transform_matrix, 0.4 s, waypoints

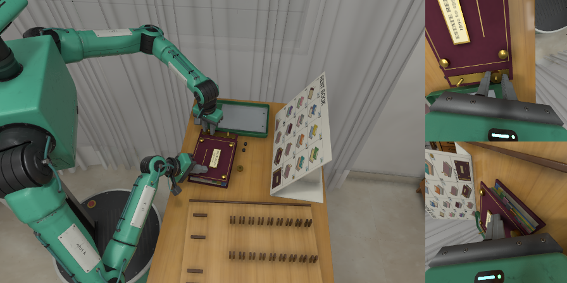R 524 -110 64, 82 12 -57, -56 -9 -82, 0. L 585 69 72, 1 0 -100, -71 70 -1, 25. Base. Camera 436 -737 1014, 12 61 -78, 97 -23 -3
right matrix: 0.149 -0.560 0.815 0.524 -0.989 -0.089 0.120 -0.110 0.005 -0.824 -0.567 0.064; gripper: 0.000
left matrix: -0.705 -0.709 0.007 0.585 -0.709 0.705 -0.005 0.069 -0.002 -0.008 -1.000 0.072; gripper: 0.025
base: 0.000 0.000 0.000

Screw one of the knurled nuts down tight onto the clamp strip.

right matrix: 0.149 -0.565 0.812 0.524 -0.989 -0.092 0.117 -0.110 0.008 -0.820 -0.572 0.062
left matrix: -0.983 0.182 0.014 0.585 0.182 0.983 -0.004 0.069 -0.015 -0.001 -1.000 0.071; gripper: 0.000
